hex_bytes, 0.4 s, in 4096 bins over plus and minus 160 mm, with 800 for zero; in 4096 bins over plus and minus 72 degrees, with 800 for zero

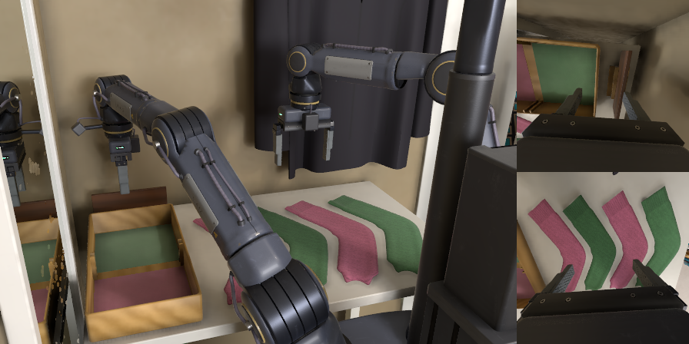R 106 379 1025, 0 100 0, 95 0 30, 110. L -324 455 1047, 0 100 -1, -29 0 96, 76. Base. Camera 580, 0 38 93, 100 -1 0

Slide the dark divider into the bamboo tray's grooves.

80080280080080080000063798092D8037FD800AC3800800800
